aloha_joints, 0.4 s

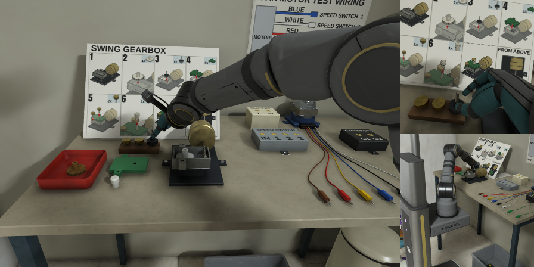R joints -53 32 -16 86 -35 16 103, 547 391 908, 21 59 -78, 95 -30 3, 9, tips 13 24 104, 13 55 105, 6 36 62. Torso joints 428. Base. Camera -33 319 1179, 90 -8 -42, -7 -100 4
[-0.921, 0.564, -0.274, 1.494, -0.611, 0.273, 1.805, 0.11, 0.013, 0.024, 0.104, 0.013, 0.055, 0.105, 0.006, 0.036, 0.062, 0.428, 0.000, 0.000, 0.000]

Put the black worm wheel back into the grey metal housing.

[-0.933, 0.610, -0.283, 1.455, -0.610, 0.270, 1.823, 0.15, 0.012, 0.022, 0.105, 0.012, 0.057, 0.106, 0.006, 0.036, 0.062, 0.428, 0.000, 0.000, 0.000]
